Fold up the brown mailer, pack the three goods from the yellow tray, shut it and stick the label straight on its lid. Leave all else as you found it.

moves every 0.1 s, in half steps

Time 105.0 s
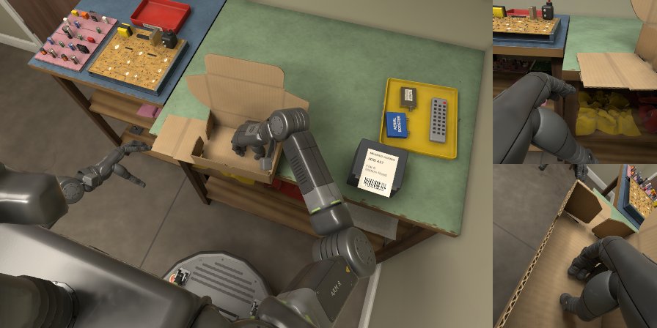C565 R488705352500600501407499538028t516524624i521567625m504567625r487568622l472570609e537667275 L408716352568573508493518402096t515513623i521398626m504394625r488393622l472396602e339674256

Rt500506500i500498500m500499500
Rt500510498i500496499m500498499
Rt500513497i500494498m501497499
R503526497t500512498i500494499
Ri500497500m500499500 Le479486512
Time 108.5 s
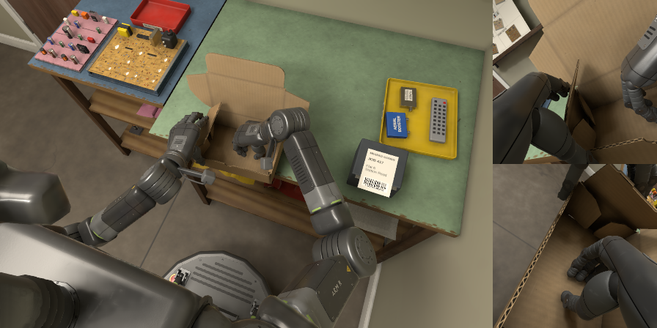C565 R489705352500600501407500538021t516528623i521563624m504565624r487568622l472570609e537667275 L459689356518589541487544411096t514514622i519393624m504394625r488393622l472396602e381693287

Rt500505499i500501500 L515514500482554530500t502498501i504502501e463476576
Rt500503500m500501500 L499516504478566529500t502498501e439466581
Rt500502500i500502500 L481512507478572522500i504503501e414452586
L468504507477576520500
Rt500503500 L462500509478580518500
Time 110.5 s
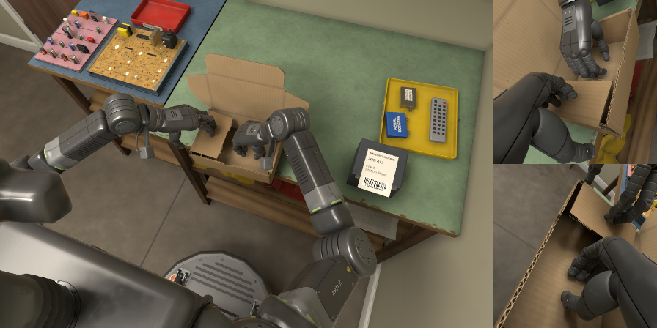C565 R489706353500600501407500538023t516527623i521564624m504565625r487568622l472570609e537668275 L452690358509599505406510467073t515494624i521409626m503401625r488408622l472406607e356669322

L514518530492564518500t500486500i500511500m501513501r500512500l500510502
L521524532495576523500t500485500i500511500m501513500r500512500l500513501
Rm500501500 L526532529496578526500t500489500i500511500m500512500r500512501l500513500
Rt500503500i500501501 L522536517508568521500t500498500i500512500m500512500r499512501l500512500
Rt500502500i500502501 L513536500530550512500t500499500i500505500m500512500r500499500l500505500
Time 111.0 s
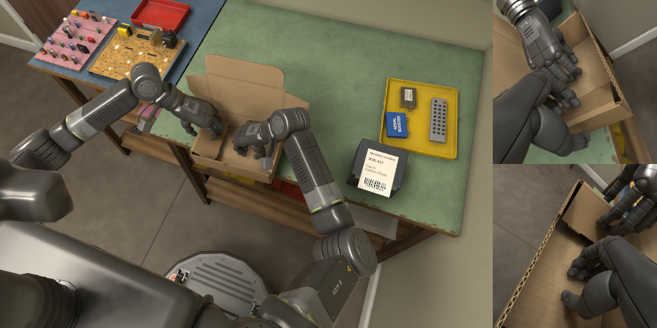C565 R489705353500600501407500538021t516528623i521563624m504566625r487568622l472570609e537668275 L457695364496600506403495523039t515478624i521427626m504421625r487426622l472426609e368662335

Rt499501500 L500532485550532501500t500499500i500498500m500511500l500504500
Rt499500500 L490520484559516500500m500505500r500493500
Ri500503501 L487506489559508500500t500501500i500502500m500499500r499500500l500503500
L489496494552506502500t500495499i500507499m500501499r500501500l500503500
Rt499503500i500502500 L492494498539504502500l500502500
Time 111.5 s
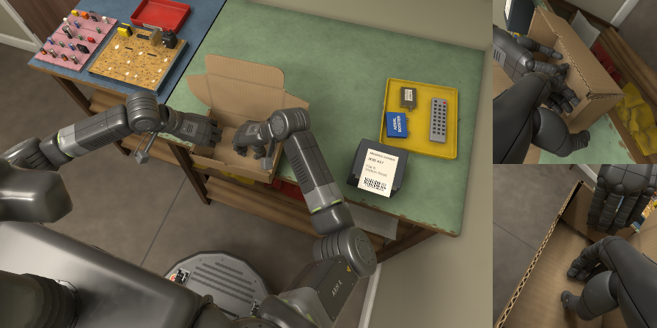C565 R489706353500600501407499538022t516527623i521562624m504566625r487568622l472570609e537668275 L455697362499588548406483530035t515476624i521424626m504427625r487421622l473430609e361663331

L496496501522502503500t500495499i500508499r500501500
Rt499504500 Lt500497499i500507499m500502500r500501500l500501500
Rt500505500i500501500m500499500
Rt500506499i500500501 L499500504500500500500i500507499r500501500l500502500
Lt500501502i500499500m500504501r500504500l500504500
Lt501489501m500506501r498506502l500511498
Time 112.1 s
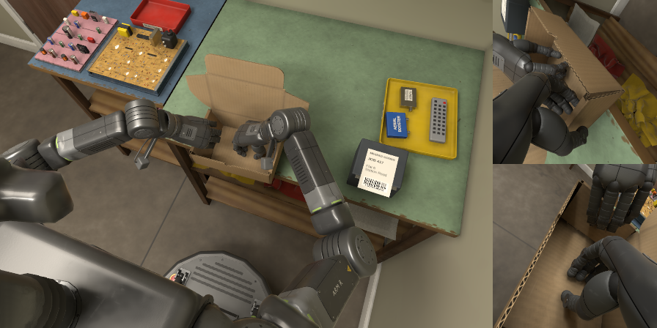C565 R489706353500600501407499538021t516528623i521563624m504565625r487568622l472570609e537668275 L455696362499584554407480530029t515472623i521426625m504430625r487423622l473432609e360664330

Rt499504500i500501500 Lt503477494m500511496r498506502l501511498
Rt499503500m500501500 Lt504474491i501506501m500512496r499507501l502510498
Ri500502500 Lt504473488i501512498r500509499l503509497
Rt499502500 Lt504473486i501512498m501509497r501509499l503509496
Rt499503500 Lt503473485i501512497r501509499l503509496
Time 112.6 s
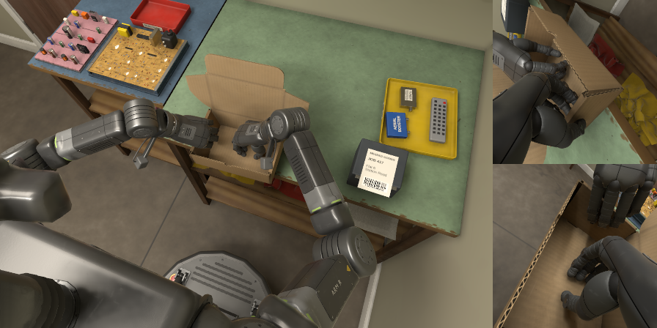C565 R489706353500600501407500538022t516527623i521563624m504566624r487568622l472570609e537668275 L454696363499584554407480530014t517460623i522429626m504433625r486435623l476449605e360663330

Rt499504500 Lt503474485i501512497r501508499l503508495
Rt500505499i500500501 Li501512497r501509498l503508495
Rm500499500 Lr501510497l503508494
Li500512497r501508497l503507494
Rt500506500i500501500
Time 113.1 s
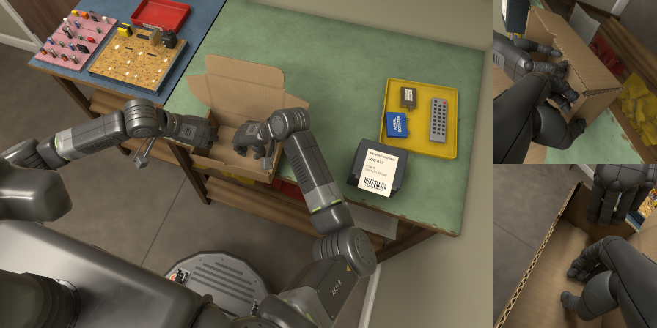C565 R488706353500600501407499538022t516527623i521562624m504565624r487568622l472570609e537668275 L454696363499584554407480530013t518460622i525430625m504434625r486441622l481462596e360663330

Rt499505500i500502500
Rm500501500
Rt499504500
Rt499503500 Lt498498499i501494500m500493500r500495500l501502497
Lt497503500i500493500m500494499r500493500
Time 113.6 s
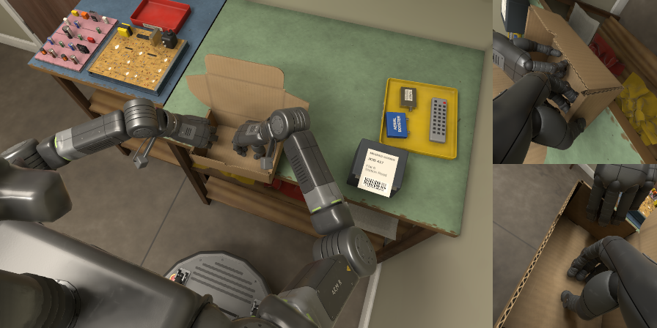C565 R489706353500600501407500538022t516528623i521563624m504566624r487568622l472570609e537668275 L454696363499584554407480530011t518459622i525432625m504435624r486440622l482464594e360663330

Lt497504500i500493499l500501497
Lt499504500i500494500m500495500l500501497
Rt499504500 Lt500500499i501497500m500498501r500501500l500501497
Lt502496499i501500501r500502500l500501497
Lt503491498i501505501r500503500l500501497
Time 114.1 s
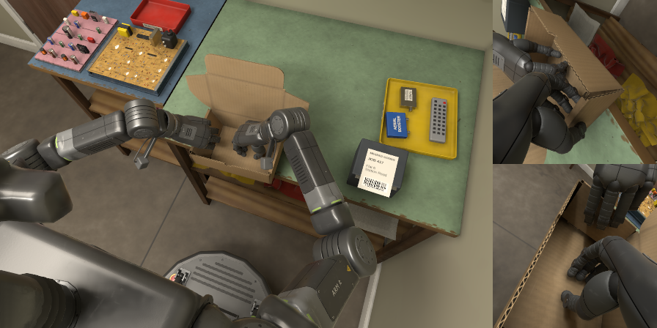C565 R489706353500600501407500538022t516528623i521563624m504566624r487568622l472570609e537668275 L455696363499584554407480530025t516465622i526422625m504428624r486435622l482466588e360663330

Lt505486496i501506501m500501500l500501497
Lt505482494i500508500l500500497
Lt505481493i498510499l500500497
hold
Rt499503500 Lt500503501i498499499l500500497
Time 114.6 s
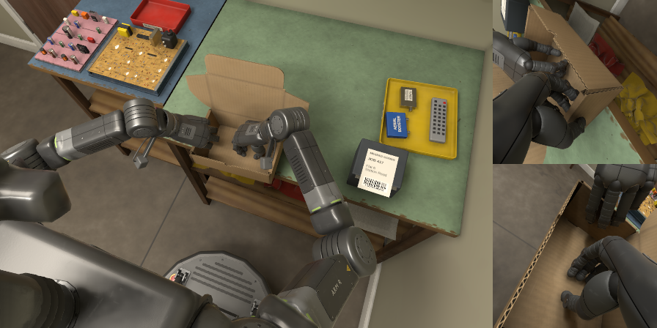C565 R488705353500600501407500538022t516527623i521563624m504566624r487568622l472570609e537668275 L454696363498584554407480529016t518458621i527427626m504428624r486436622l482467584e360663330

Lt500505501i498496499l500500497
Lt500506500i498494499r500502500l500500497
L502506501t501504499i500497499r500501500l500500497
L499514502t501501498i501502499
L499522502t502494497i502507499r500499500
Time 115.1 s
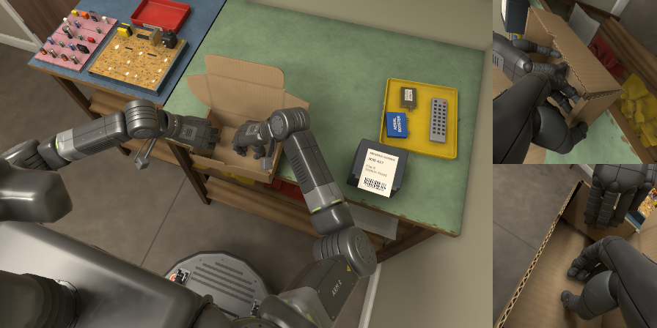C565 R489706353500600501407500538022t516528623i521563624m504566624r487568622l472570609e537668275 L455697363499584553407480530026t518466622i525422624m504428624r486438622l482467579e360664330

L499526502
L501522503t501490500i500506501
Lt501489500i499506501
hold
Li499503501
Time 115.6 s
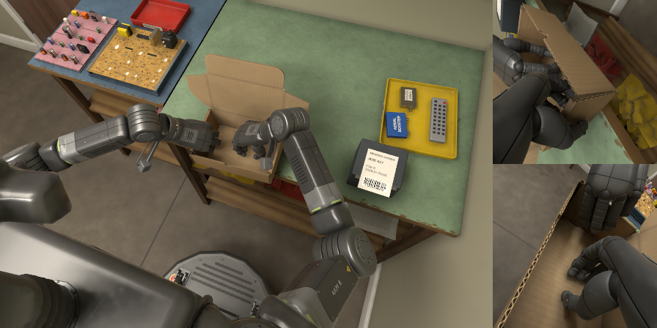C565 R489706353500600501407500538022t516528623i521563624m504566624r487568622l472570609e537668275 L455700363499584554407480529019t519463623i526428625m504429624r486437622l482467578e360665329

Li499502500
Lt500492499i496507500m500506501r501506499
L501506503t502479493i497507500m500510498r501508499
Li498512497m500511495
Lt503479491i499512497m500511495r501508498
Lm500511495r501508498
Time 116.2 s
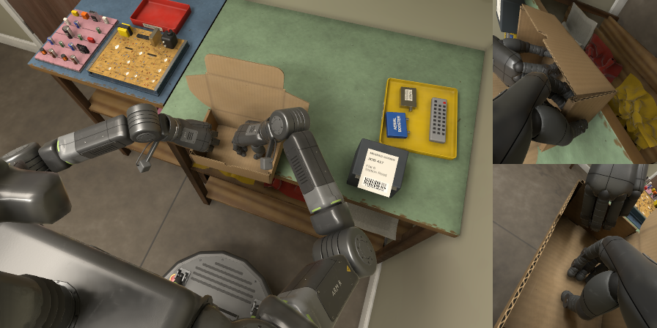C565 R489705353500600501407500538022t516528623i521563624m504566624r487568622l472570609e537668275 L454700362499584554407480530012t519461624i523432625m504436622r487440622l482467578e360665329

Li500507499m500511495
Lt502480492m500510495
hold
Li500505499
hold
